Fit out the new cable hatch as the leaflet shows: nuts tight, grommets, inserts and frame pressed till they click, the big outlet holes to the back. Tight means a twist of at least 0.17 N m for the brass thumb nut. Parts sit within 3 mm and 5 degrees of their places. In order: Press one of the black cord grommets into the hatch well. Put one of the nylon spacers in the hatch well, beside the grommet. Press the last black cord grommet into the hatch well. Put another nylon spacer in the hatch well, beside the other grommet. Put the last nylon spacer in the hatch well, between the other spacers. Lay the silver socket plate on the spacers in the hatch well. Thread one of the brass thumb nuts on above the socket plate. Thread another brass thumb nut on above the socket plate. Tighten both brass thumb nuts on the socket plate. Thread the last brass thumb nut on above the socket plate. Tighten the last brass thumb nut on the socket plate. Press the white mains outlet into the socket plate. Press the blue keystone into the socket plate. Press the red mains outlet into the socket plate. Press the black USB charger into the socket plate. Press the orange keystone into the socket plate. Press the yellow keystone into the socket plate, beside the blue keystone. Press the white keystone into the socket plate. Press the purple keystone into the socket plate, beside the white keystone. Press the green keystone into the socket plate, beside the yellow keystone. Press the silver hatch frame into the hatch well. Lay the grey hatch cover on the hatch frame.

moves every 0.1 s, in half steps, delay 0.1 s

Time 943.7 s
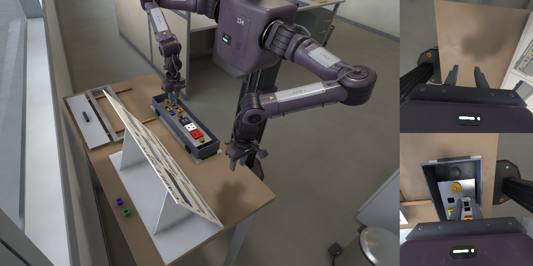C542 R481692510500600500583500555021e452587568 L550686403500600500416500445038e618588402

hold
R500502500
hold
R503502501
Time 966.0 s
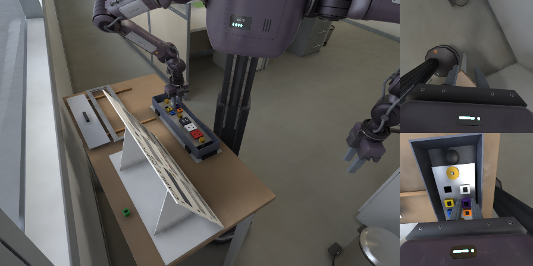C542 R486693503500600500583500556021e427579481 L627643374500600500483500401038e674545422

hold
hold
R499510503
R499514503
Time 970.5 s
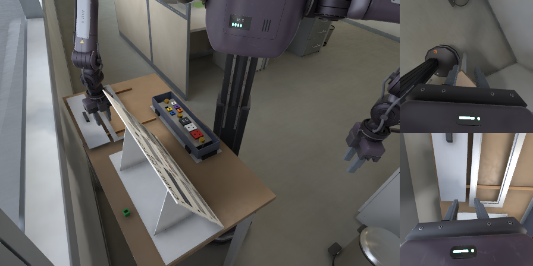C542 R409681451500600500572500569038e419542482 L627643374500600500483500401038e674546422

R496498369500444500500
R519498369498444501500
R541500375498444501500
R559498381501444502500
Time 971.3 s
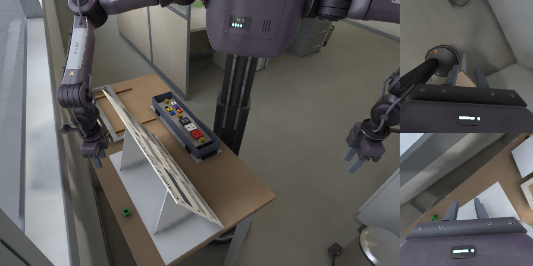C542 R425681396500600500495500600038e421566458 L627643374500600500483500401038e674546422

R577510391500444500500
R574520395500446500500
R567524406500452500500
R557522424498462501500
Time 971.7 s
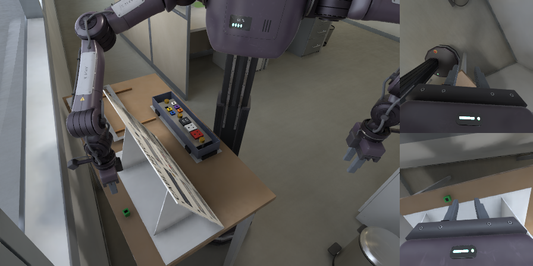C542 R441685371501600501454500589038e431576437 L627643374500600500483500401038e675546423

R540516446498474501500
R524510467498486501500
R514506485498494501500
hold
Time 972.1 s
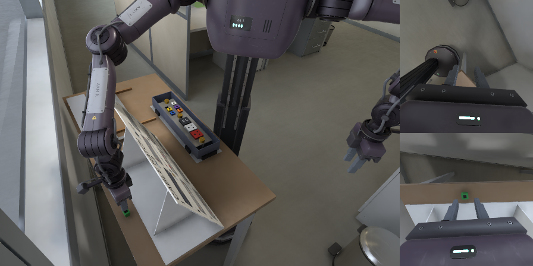C542 R449688360500600500439500580038e442579424 L627643374500600500483500401038e675546423

hold
hold
hold
R501508502
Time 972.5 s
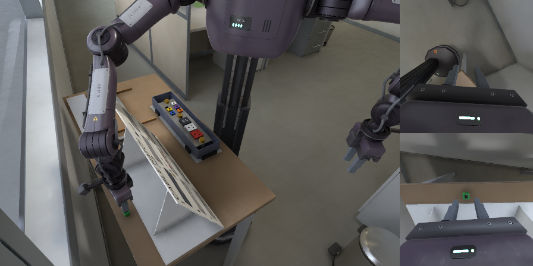C542 R450688360500600500439500579038e442580423 L627643374500600500483500401038e675546423

R502520503
R506532506
R506540506
R503540505499500498500
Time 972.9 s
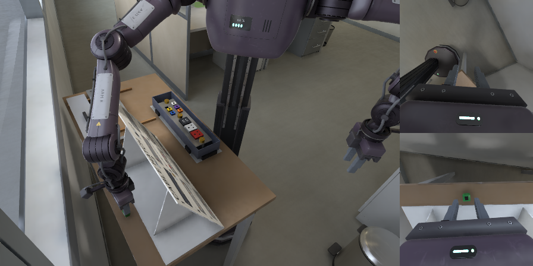C542 R451694360500600500439500579038e445582422 L627643374500600500483500401038e675546423

R500534504
R500528504500500500500
R501520502
R499508503
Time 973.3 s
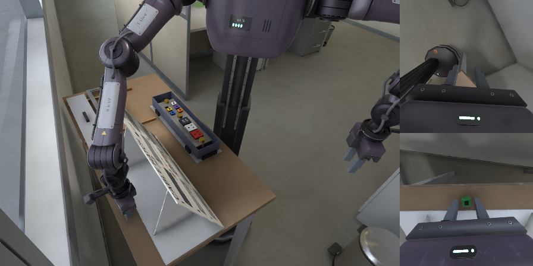C542 R451702360500600500439500579038e450586420 L627643374500600500483500401038e675546423

hold
hold
hold
hold
R499498503500500500462
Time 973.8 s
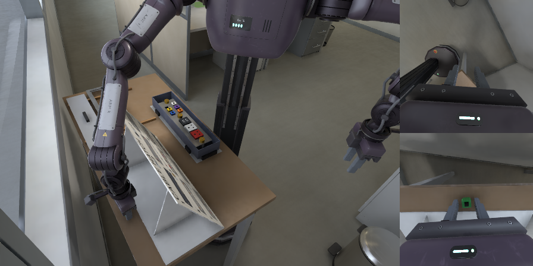C542 R451702360500600500439500579038e452587420 L627643374500600500483500401038e675546423

hold
hold
hold
hold
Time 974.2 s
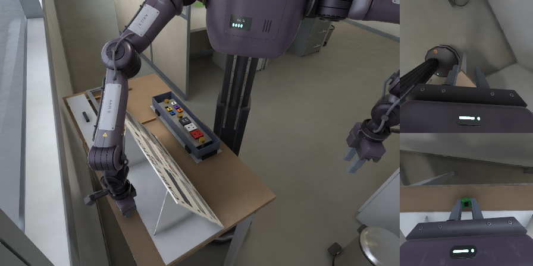C542 R451702360500600500439500579021e452587420 L627643374500600500483500401038e675546423

hold
hold
R499486503
R498470501
R494446501500506500500
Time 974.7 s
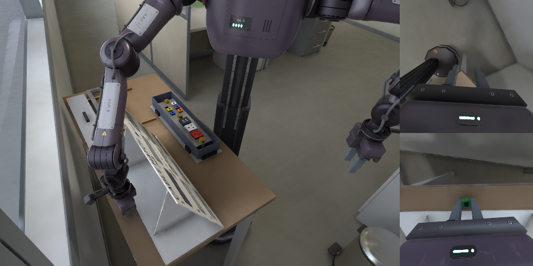C542 R451700360500600500439500579021e451586420 L627643374500600500483500401038e675546423

R490426506500512500500
R480420521502520499500
R469428537502530499500
R454450563500542500500e443470560
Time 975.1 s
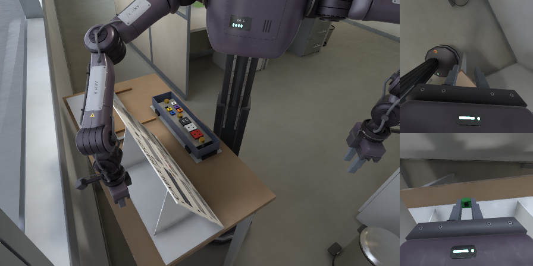C542 R447685363500600500449500586021e440580426 L627643374500600500483500401038e675546423

R443474588500548500500e443474576
R433490606501554497500e448474588
R425498613501560497500
R423500616500562500500
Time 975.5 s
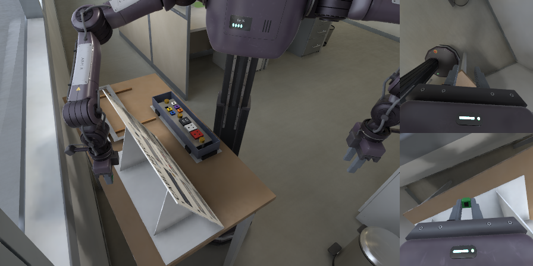C542 R434680382500600500486500599021e427573443 L627643374500600500483500401038e675546423

R425500615500560500500
R426498617500560500500
R427498616500562500500
R434500619500562500500
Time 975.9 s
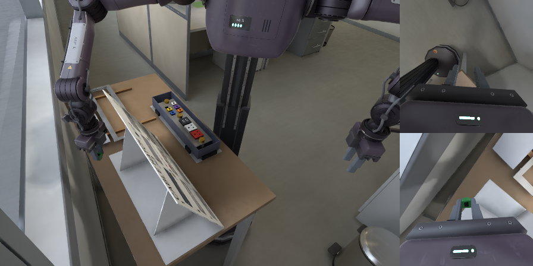C542 R417680408500600500533500594021e420564463 L627643374500600500483500401038e675546423

R444500625500560500500
R463500632500560500500
R484500636500556500500
R510500636500542500500
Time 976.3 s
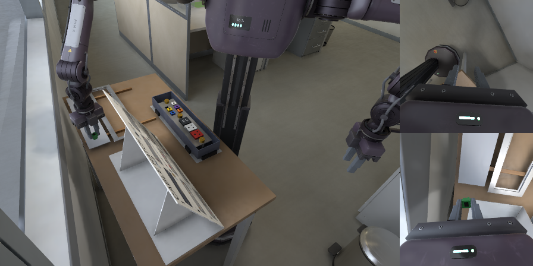C542 R406680436500600500572500570021e419551476 L627643374500600500483500401038e674546422

R531500633500528500500
R551502628500514500500
R564502622
R578502614500500500500
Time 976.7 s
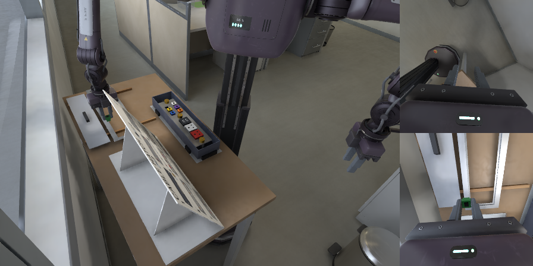C542 R414681464500600500583500555021e420539482 L627643374500600500483500401038e674546422

R589502605e502494508
R601502593
R610502581
R619502573
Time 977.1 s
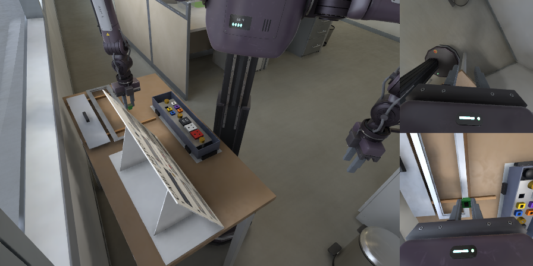C542 R435682486500600500583500555021e420537483 L627643374500600500483500401038e674545422

R623500561
R619500554
R611504548
R587514539
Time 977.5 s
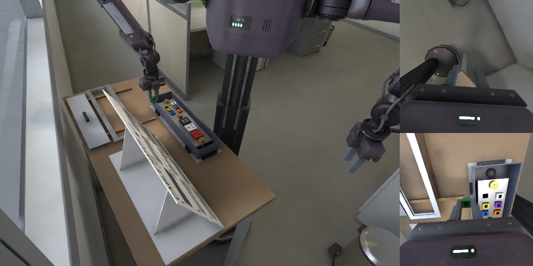C542 R464682501500600500583500555021e420553482 L627643374500600500483500401038e674545422

R560524527
R532530514
R510528505
R501516502
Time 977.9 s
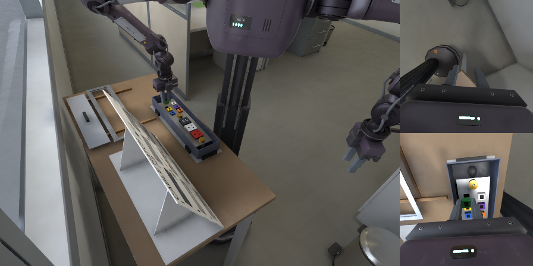C542 R472687504500600500583500555021e421564482 L627643374500600500483500401038e674545422

hold
R498500501
hold
hold
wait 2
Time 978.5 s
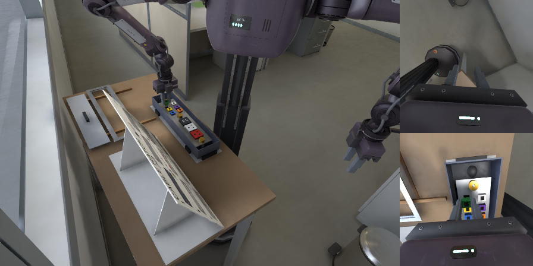C542 R472688504500600500583500555021e422565482 L627643374500600500483500401038e674545422

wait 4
R501508502
R502518503
R502518503
R501514502
